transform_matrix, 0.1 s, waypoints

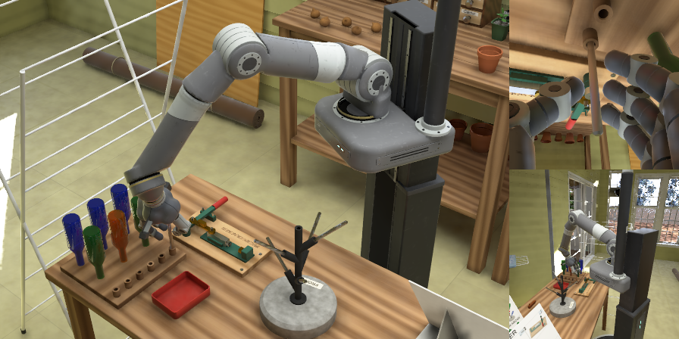R 593 -90 116, -24 -35 -91, 70 -71 9, 18, tips 0 -22 176, 30 18 178, 0 19 178, -30 18 178. Base. Camera 925 1433 1388, -30 -76 -58, -92 38 -3
matrix: 0.673 0.700 -0.238 0.593 0.615 -0.709 -0.346 -0.090 -0.411 0.087 -0.908 0.116; gripper: 0.018; thumb: 0.000 -0.022 0.176; index: 0.030 0.018 0.178; middle: 0.000 0.019 0.178; ring: -0.030 0.018 0.178
base: 0.000 0.000 0.000

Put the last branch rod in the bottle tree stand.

matrix: 0.664 0.710 -0.233 0.594 0.625 -0.699 -0.348 -0.090 -0.410 0.085 -0.908 0.117; gripper: 0.009; thumb: 0.000 -0.018 0.176; index: 0.030 0.013 0.178; middle: 0.000 0.014 0.178; ring: -0.030 0.012 0.178
base: 0.001 0.000 0.000
